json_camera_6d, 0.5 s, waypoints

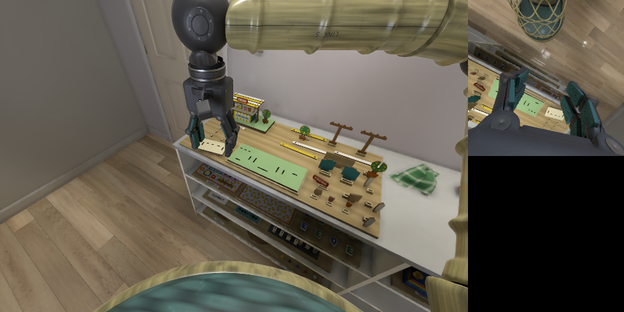R -47 -33 421, -1 72 70, -95 -22 22, 71. Base. Head 9 44. Camera 630, 0 -72 -69
{"arm": {"position": [-0.047, -0.033, 0.421], "rotation": [-0.310, 0.660, -0.685, -0.951, -0.220, 0.218], "gripper": 0.071}, "base": [0.000, 0.000, 0.000], "head": [0.151, 0.768]}

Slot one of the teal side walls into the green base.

{"arm": {"position": [0.130, -0.087, 0.479], "rotation": [-0.491, 0.604, -0.628, -0.871, -0.338, 0.356], "gripper": 0.071}, "base": [0.000, 0.000, 0.000], "head": [0.153, 0.768]}
